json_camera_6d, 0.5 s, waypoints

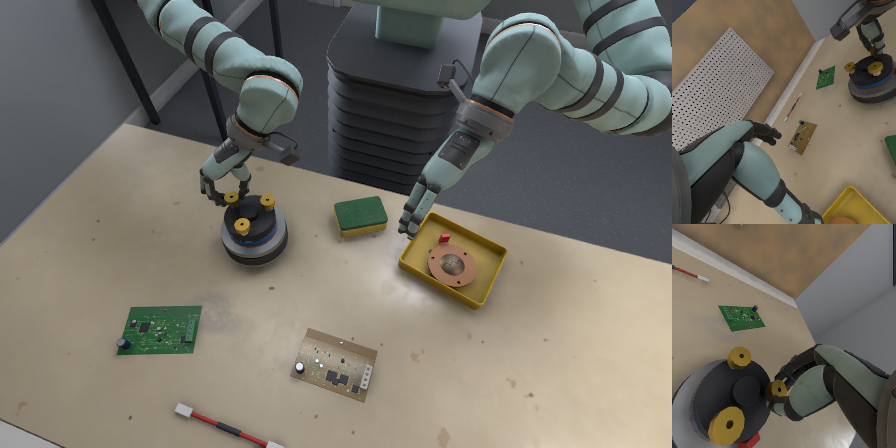R -177 -47 626, -1 57 82, -94 28 -21, 18, tips 13 24 104, 18 55 105, 3 54 105. L 127 -26 507, -2 58 82, 63 -62 46, 81, tips 13 16 100, 18 -95 101, 3 -95 102. Base. Camera 1353, 2 -57 -82
{"right": {"position": [-0.177, -0.047, 0.626], "rotation": [0.350, 0.775, -0.526, -0.937, 0.281, -0.209], "gripper": 0.018, "thumb": [0.013, 0.024, 0.104], "index": [0.018, 0.055, 0.105], "middle": [0.003, 0.054, 0.105]}, "left": {"position": [0.127, -0.026, 0.507], "rotation": [-0.775, -0.527, 0.350, 0.632, -0.625, 0.458], "gripper": 0.081, "thumb": [0.013, 0.016, 0.100], "index": [0.018, -0.095, 0.101], "middle": [0.003, -0.095, 0.102]}, "base": [0.000, 0.000, 0.000]}

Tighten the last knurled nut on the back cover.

{"right": {"position": [-0.177, -0.046, 0.626], "rotation": [0.944, 0.279, -0.174, -0.328, 0.776, -0.538], "gripper": 0.030, "thumb": [0.012, 0.017, 0.104], "index": [0.018, 0.061, 0.105], "middle": [0.003, 0.061, 0.106]}, "left": {"position": [0.127, -0.026, 0.507], "rotation": [-0.769, -0.531, 0.355, 0.639, -0.622, 0.452], "gripper": 0.080, "thumb": [0.013, 0.016, 0.100], "index": [0.018, -0.096, 0.100], "middle": [0.003, -0.095, 0.102]}, "base": [0.000, 0.000, 0.000]}
